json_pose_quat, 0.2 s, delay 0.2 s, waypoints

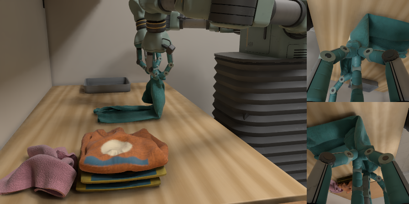R 486 -52 148, -9 26 -96, -70 68 25, 0, tips 0 -7 143, 4 4 143, -6 2 143. L 480 52 146, -9 -25 -96, 70 67 -24, 1, tips 0 9 144, 7 -6 143, -5 -6 143. Base. Camera 667 963 289, -18 -95 -24, -98 19 0
{"right": {"position": [0.486, -0.052, 0.148], "rotation": [0.010, -0.378, 0.915, 0.139], "gripper": 0.000, "thumb": [0.000, -0.007, 0.143], "index": [0.004, 0.004, 0.143], "middle": [-0.006, 0.002, 0.143]}, "left": {"position": [0.480, 0.052, 0.146], "rotation": [0.008, 0.381, 0.915, -0.135], "gripper": 0.001, "thumb": [0.000, 0.009, 0.144], "index": [0.007, -0.006, 0.143], "middle": [-0.005, -0.006, 0.143]}, "base": [0.000, 0.000, 0.000]}

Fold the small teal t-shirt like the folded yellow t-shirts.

{"right": {"position": [0.524, -0.053, 0.163], "rotation": [0.016, -0.375, 0.917, 0.135], "gripper": 0.020, "thumb": [0.000, 0.012, 0.131], "index": [-0.018, -0.011, 0.123], "middle": [0.018, -0.010, 0.123]}, "left": {"position": [0.516, 0.054, 0.150], "rotation": [0.014, 0.381, 0.915, -0.133], "gripper": 0.017, "thumb": [0.000, -0.010, 0.132], "index": [-0.015, 0.009, 0.125], "middle": [0.017, 0.010, 0.123]}}
